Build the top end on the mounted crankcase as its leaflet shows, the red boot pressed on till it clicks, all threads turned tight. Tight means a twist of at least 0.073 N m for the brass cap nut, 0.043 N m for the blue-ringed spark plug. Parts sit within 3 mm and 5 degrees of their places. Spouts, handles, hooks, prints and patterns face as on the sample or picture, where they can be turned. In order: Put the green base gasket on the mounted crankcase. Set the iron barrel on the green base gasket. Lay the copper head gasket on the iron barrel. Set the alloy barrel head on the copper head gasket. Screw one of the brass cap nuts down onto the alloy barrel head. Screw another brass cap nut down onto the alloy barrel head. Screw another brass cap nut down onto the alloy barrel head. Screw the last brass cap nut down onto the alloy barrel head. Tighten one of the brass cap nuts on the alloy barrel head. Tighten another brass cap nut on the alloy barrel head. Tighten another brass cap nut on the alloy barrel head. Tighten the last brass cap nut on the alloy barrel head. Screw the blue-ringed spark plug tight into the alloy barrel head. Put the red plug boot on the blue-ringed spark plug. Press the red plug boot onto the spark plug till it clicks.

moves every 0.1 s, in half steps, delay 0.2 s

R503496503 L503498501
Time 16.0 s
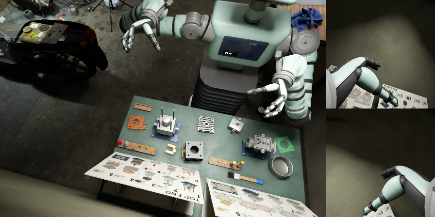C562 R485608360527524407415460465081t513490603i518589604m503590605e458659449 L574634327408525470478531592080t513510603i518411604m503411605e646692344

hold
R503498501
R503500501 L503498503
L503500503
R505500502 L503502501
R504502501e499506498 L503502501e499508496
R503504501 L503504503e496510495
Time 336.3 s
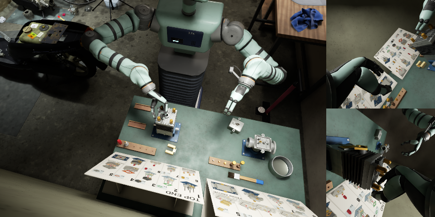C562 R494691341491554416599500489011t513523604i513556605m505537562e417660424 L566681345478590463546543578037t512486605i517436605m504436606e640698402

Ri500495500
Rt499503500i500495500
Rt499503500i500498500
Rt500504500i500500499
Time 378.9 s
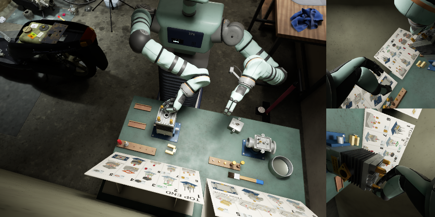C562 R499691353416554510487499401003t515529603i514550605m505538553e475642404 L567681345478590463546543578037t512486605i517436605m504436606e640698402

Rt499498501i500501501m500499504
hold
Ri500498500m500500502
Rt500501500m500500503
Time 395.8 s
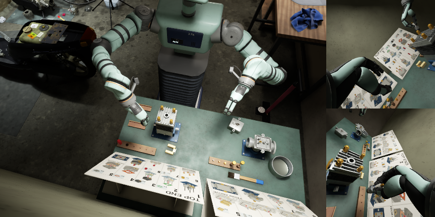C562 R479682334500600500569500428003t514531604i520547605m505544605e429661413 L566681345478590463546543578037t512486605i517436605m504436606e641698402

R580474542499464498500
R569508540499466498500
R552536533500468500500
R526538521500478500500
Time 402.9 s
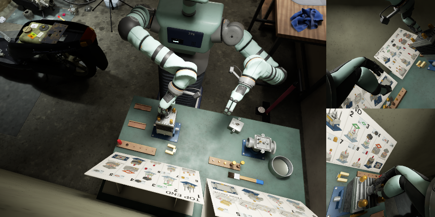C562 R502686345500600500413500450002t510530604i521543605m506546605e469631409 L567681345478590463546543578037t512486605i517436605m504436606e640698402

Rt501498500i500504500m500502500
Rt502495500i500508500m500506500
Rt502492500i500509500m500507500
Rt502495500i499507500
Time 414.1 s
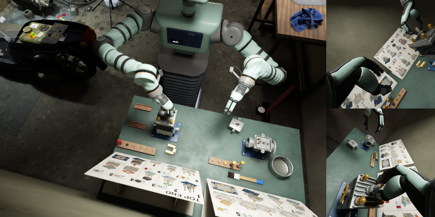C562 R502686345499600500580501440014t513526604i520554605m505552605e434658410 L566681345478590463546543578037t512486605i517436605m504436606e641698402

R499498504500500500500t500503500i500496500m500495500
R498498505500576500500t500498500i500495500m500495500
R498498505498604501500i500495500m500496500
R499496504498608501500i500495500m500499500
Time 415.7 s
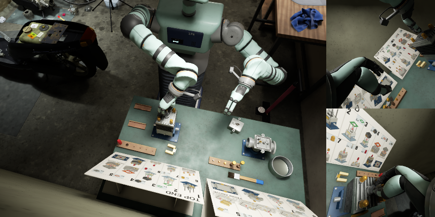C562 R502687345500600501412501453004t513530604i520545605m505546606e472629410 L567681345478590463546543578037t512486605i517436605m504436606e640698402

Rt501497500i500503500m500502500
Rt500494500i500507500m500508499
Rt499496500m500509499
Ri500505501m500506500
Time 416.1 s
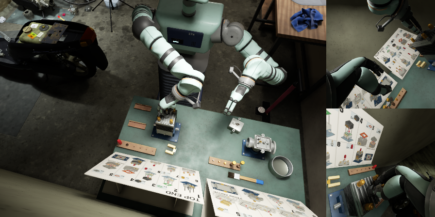C562 R502687345500600500403500476008t514527604i520548605m505548606e480631410 L566681345478590463546543578037t512486605i517436605m504436606e640698402

R497496503500476500500m500502500
R498496505500432500500m500499500
R496496506500400500500
R497496503499392498500
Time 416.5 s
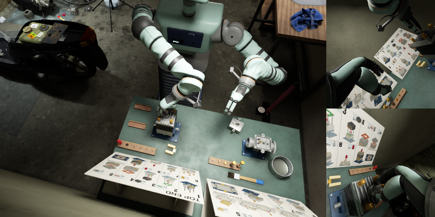C562 R503687345500600500405500469019t513524604i520555605m505556605e478630410 L567681345478590463546543578037t512486605i517436605m504436606e640698402

R499496503499392498500
R499498503499392498500
R499498503499390498500
R497498503500390500500
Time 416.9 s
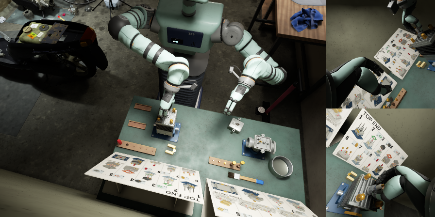C562 R503687345500600500455500411019t513523604i520555606m505555605e453632411 L566681345478590463546543578037t512486605i517436605m504436606e640698402

R496498501500392500500t500501500i500498500
R496498501501392497500t500506499i500496499m500497499
R496498501501392497500t500504500i500495500m500495500
R498498501502392499500i500495500
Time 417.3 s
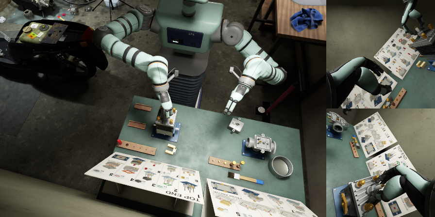C562 R503686345499600499536500407019t513524604i520554606m505555605e435647412 L566681345478590463546543578037t512486605i517436605m504436606e641698402

R501498502502392499500t500502501i500496500m500496501
R501498504499390498500t500503501i500494500m500495500
R501498504499438498500t500504500i500495500m500495500
R499500503500528500500t499500500i500494500m500495500
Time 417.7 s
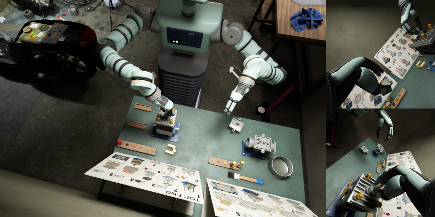C562 R502686345499600500593501462010t513528604i520549605m505550605e438660408 L566681345478590463546543578037t512486605i517436605m504436606e641698402

R497498503501590502500t500500499i500499499m500495500
R498498505498608501500t500506498i499497498m500499499
R499498504498610501500t502513496i498494497m500497497
R499498503500608500500t502518494i498493496m499493495
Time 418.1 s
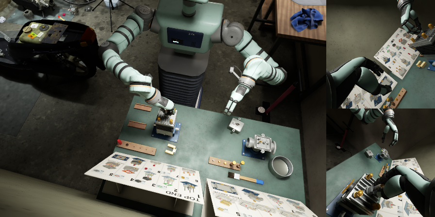C562 R503686345500600501594501467005t512528605i521545606m505545606e437660409 L567681345478590463546543578037t512486605i517436605m504436606e641698402

R499498503499608498500t503518494i498494496
R497498503498610501500i498494497m499491496
R497498503498610501500
R499498503498610501500i498492497
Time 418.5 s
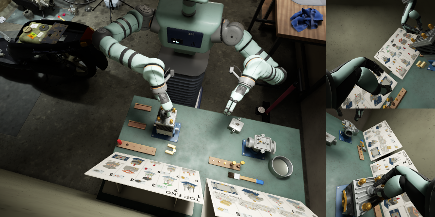C562 R503687345500600501531501405002t511530604i519542606m504546605e436646413 L567681345478590463546543578037t512486605i517436605m504436606e641698402

R498498501499610503500i498491496
R496498501501610502500
R497498503501610502500t501508498i499496498m500495498
R497498503499610503500t499500500i500501500m500501500
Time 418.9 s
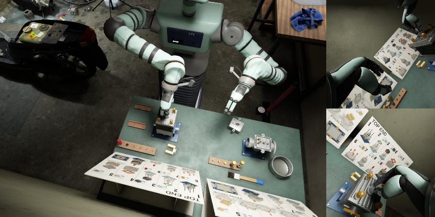C562 R503687345500600500450500413001t512531604i520544606m504546605e455632411 L567681345478590463546543578037t512486605i517436605m504436606e640698402

R497496503498558501500t500499500i500501500m500502500
R498496505498470501500t500499499i500502500m500503500
R496498506500412500500t500498500i500502500m500502500
R495498504500392500500t500497500i500503500m500503500
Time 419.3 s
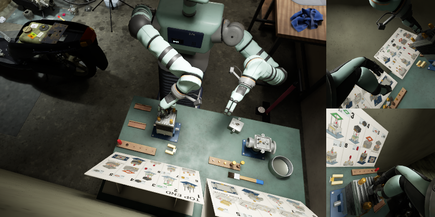C562 R503687345500600500407500464003t511530604i520545606m504547606e476629410 L567682345478590463546543578037t512486605i517436605m504436606e640698401

R499496503499390498500t500492500i500510499m500506500
R501496502499390498500t501493500i499511499m501506500
R501496502499390498500t501497500i499508499
R499496503499390498500i500502500m501502500
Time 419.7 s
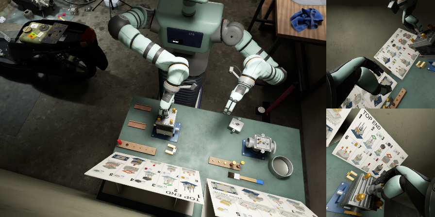C562 R502687346500600500454500411012t511526604i520550606m504551605e453632411 L566681345478590463546543578037t512486605i517436605m504436606e640698402

R496496501499388498500t501503500i500501500m501499499
R496496501497390499500t501507499i500498500m501496499
R496498501497390499500t500505500i500497500m501495500
R498498501499390498500
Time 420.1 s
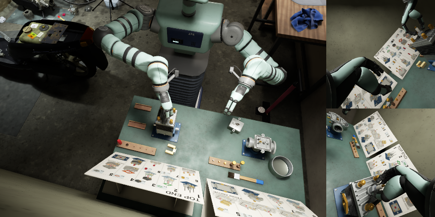C562 R503687346499600501525501403021t512523604i520557605m505555605e435647412 L567681345477590463546543578037t512486605i517436605m504436606e641698402

R498498501501392497500t500502501i501497501m500496501
R498498501500390500500t500503500i500497500m500495500
R501498502497440499500t500504500i500496500m500494500
R501498504498528501500i500495500m500494500
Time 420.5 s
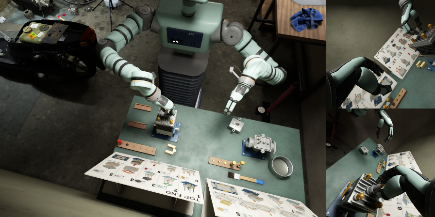C562 R502687345500600501593500463011t513528604i520554605m506550605e437660408 L566681345478590463546543578037t512486605i517436605m504436606e641698402

R498496505501588502500t500501500i500496500m500495500e447470529
R498496505500608500500i500495500m500499499
R499498504499610498500i500495500
R501498504497610499500i500495500
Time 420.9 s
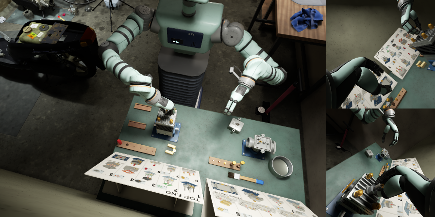C562 R502687345499600500591501458006t512529605i520549605m506545607e437659409 L566681345478590463546543578037t512486605i517436605m504436606e641698402

R501498504498610501500t501506498i500499499m499495498
R501496504500610500500t502512496i499498498m499492497
R499496504500610500500t503518493i498495497m499490495
R499496504499610503500t503518494m499489495
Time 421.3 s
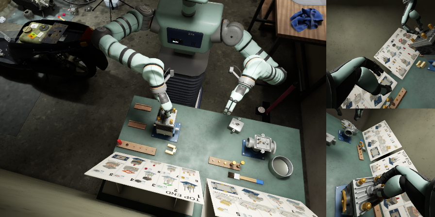C562 R502687345500600500530500405005t512529605i520545606m506546606e436644413 L566681345478590463546543578037t512486605i517436605m504436606e641698402

R501496504499610503500i498493498
R501496502499610503500m498489495
R501496502499610503500t501508497i499497498m499494497
R501498502499610503500t500500499i500500499m500500499
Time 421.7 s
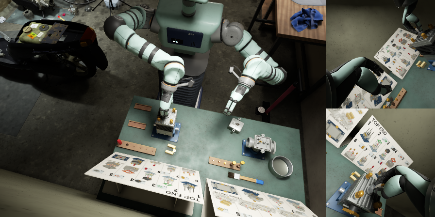C562 R502687345500600501450501414003t512531604i520546605m507546606e455630412 L566681345478590463546543578037t512486605i517436605m504436606e641698402

R499496503498584501500t500499500i500501500m500501500
R501494504498540501500t500499500i500502500m500502500
Rt501498500i500502500m500502500
Rt501497500i500503500m500502500
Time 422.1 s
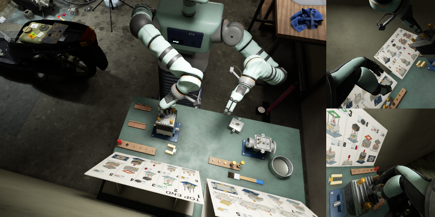C562 R502687345500600501404500471006t512529604i520547605m506548606e479629410 L567681345478590463546543578037t512486605i517436605m504436606e640698402

Rt500494500i500508500m500509499
R499498503t500496500i500507500m499508499
Ri500504500m499505499
R497498503500482500500m499500500
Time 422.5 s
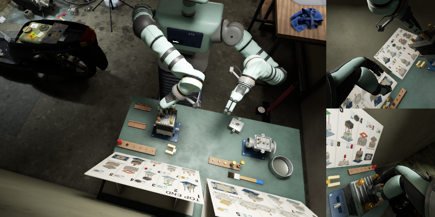C562 R503687345500600500403500476013t512526604i520551605m506551606e481630410 L566681345478590463546543578037t512486605i517436605m504436606e640698402

R497496503500440500500
R497496503500406500500m500499500
R495496504499394498500
R497496503499392498500
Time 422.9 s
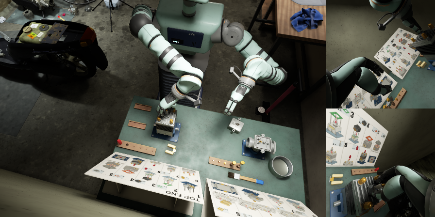C562 R503687345499600501410500456019t512524604i520555605m505556606e475628411 L567681345477590463546543578037t512486605i517436605m504436606e640698402

R499496503499392498500
R499496503499390498500
R499498503499390498500
R496498501502392499500
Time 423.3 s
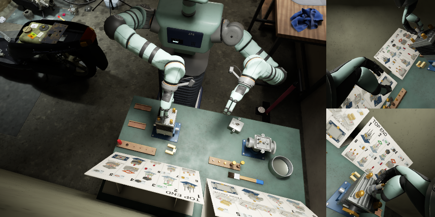C562 R503687346499600500470500405019t512524604i520555605m505555605e449633412 L566681345478590463546543578037t512486605i517436605m504436606e640698402

R496498501502392499500t501505499i500499500m500497499
R496498501501392497500t500501500i500500501m500499500
R498498501501392497500t500504500i500496500m500495500
R498498501501390497500i500495500
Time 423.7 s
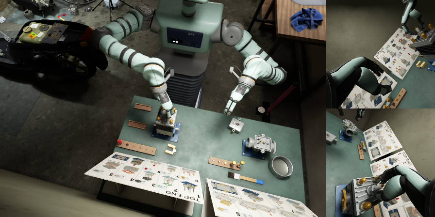C562 R502686346499600500550501414018t512524604i520555605m505555605e434648413 L566681345478590463546543578037t512486605i517436605m504436606e641698402

R499498503499390498500t500504500i500494500m500495500
R501500504499424498500t500504500i500495500m500495500
R501498504500510500500t500504500i500495500m500495500
R499496504499580503500t500499500i500494500m500495500
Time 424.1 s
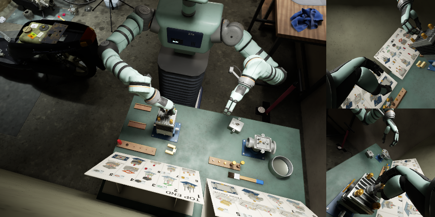C562 R502686345500600500598500479010t513528604i520550605m505550605e440661407 L566681345478590463546543578037t512486605i517436605m504436606e641698402

R496496506498606501500i500494500m500495500
R498498505499610498500t501506498i499497498m500498498e472438529
R499498503500608500500t502512496i498495497m499495496
R499498503500608500500t502518494i498494496m499492495
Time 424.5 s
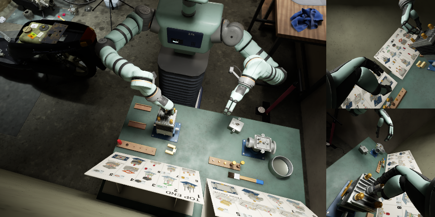C562 R502686345499600500582500443006t512528605i521546606m506547607e434656410 L566681345478590463546543578037t512486605i517436605m504436606e641698402

R499498503498610501500
R499498503498610501500t502515495
R499496503498610501500m499491496
R499498503501610502500
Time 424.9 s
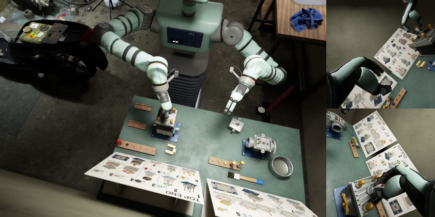C562 R502687346500600501524501403003t512531604i520545605m505547605e439640413 L567681345478590463546543578037t512486605i517436605m504436606e641698402

R498498501501610502500
R496496501499610503500t501509497i499496498m500495497
R497496503499610503500t500502500i500499500m501500500
R497496503498574501500t500499500i500501500m500502500
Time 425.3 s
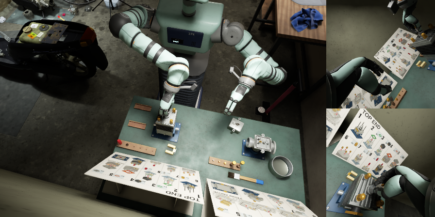C562 R503687345500600501436501423002t512531604i520545605m505546605e461628412 L567681345478590463546543578037t512486605i517436605m504436606e640698402

R497496503498488501500t500499500i500502500m500502500
R495498504500418500500t500498500i500502500m500502500
R495498504500394500500t500498500i500503500m500503500
R499496503500390500500t500494500i500508500m500507500
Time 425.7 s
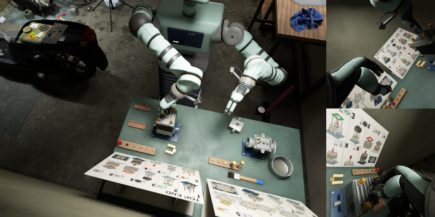C562 R503687345500600500410500456006t512529604i520546605m505548605e474627411 L567682345478590463546543578037t512486605i517436605m504436606e640698401

R501496502499390498500t500494500
R501496502499390498500t500496500
R499496503499390498500t500499500
R499496503499390498500t501504499m500499499
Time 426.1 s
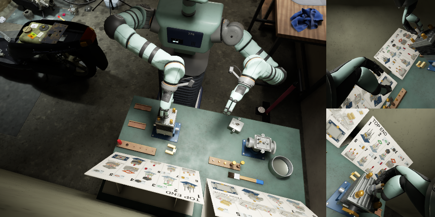C562 R502687346499600501460500408014t512526605i520552605m505553605e449633412 L566681345478590463546543578037t512486605i517436605m504436606e640698402

R497496503499388498500t501509499i499497500m500496499
R496496501499390498500t500504500i500497500m500496500
R498498501499390498500t500503500i500496500m500496500
R498498501499390498500t500502500i500496500m500496500
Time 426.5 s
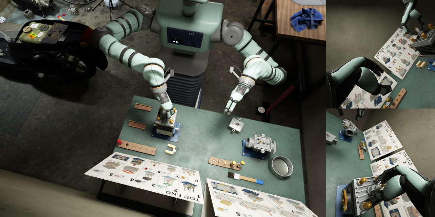C562 R502687346499600501550501414016t513526604i520555605m505554605e434648413 L566681345478590463546543578037t512486605i517436605m504436606e641698402

R500498500499390498500t500503500i500496500m500496500
R501498502499426498500i500496500m500496500
R501498504500510500500t500498500i500496500m500496500
R499496504499580503500i500495500m500496500e447472531
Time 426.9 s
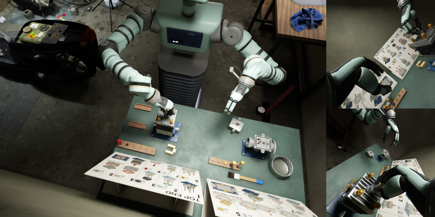C562 R502687345500600500598500479007t513530604i520550605m505549605e440660407 L566681345478590463546543578037t512486605i517436605m504436606e641698402

R498496505498606501500i500495500m500496500
R498498505497610499500t500503499i499499499m500500499
R499498503499610498500t501509498i499497498m500497498
R499498503500610500500t501515495i498495497m500493496
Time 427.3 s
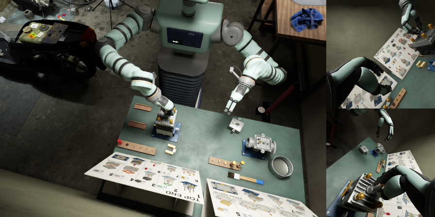C562 R502687345499600500588501452006t513528604i521546606m505546606e434655411 L566681345478590463546543578037t512486605i517436605m504436606e641698402

R499496503498610501500t502515495i498494498m499492496
R499496503498608501500t501514495i498494498m499491496
R499496503498610501500
R497496503499610503500
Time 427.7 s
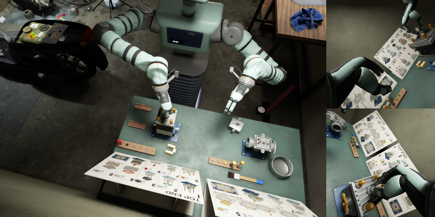C562 R503687345500600501514501401003t513531604i520545605m506547605e439639413 L567681345478590463546543578037t512486605i517436605m504436606e640698402

R497496503499610503500i499494497
R497498503499610503500t501508497i499496498m500495497
R497496503500608500500t500502500i500499500m500499500
R497496503498590501500t500499500i500501500m500501500
